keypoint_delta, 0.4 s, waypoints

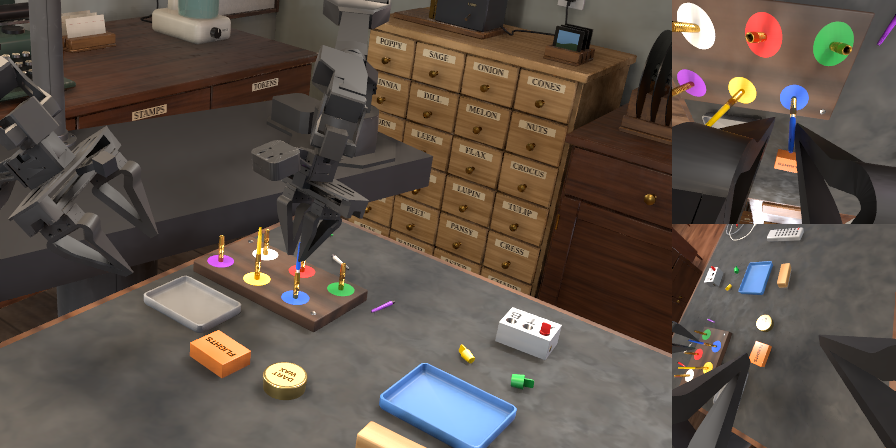R -163 395 747, 64 77 1, -17 15 -97, 66. L -2 509 996, -22 96 -16, 70 4 -72, 20. Camera 597, 4 42 90, 100 -10 0

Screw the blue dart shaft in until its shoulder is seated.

R500500500 L473494485559508553544510502
